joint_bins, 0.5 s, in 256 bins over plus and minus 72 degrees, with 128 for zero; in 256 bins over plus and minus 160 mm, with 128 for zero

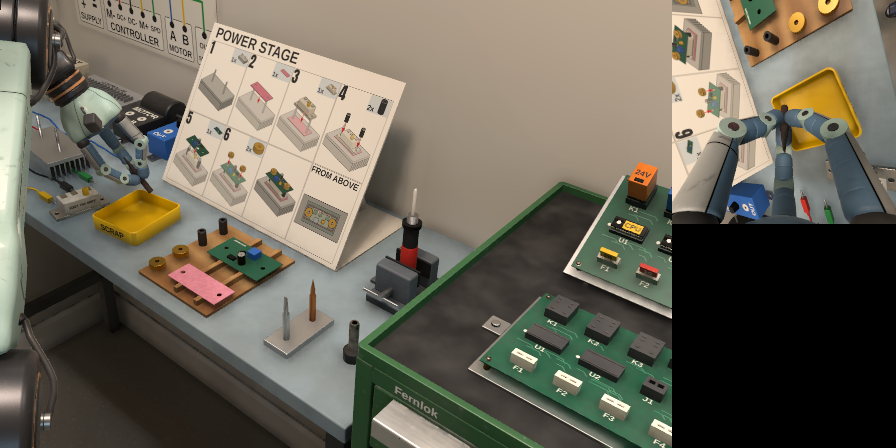R joints -70 44 66 -41 82 -57, 308 501 97, 41 -34 -85, -64 55 -53, 3, tips 0 -9 147, 8 5 147, -9 5 147. Torso joints 152. Base. Camera -31 -481 641, 51 67 -54, 81 -59 3

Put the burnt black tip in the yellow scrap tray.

128 131 127 128 127 129 0 128 128 128 128 128 128 128 128 128 128 128 128 128
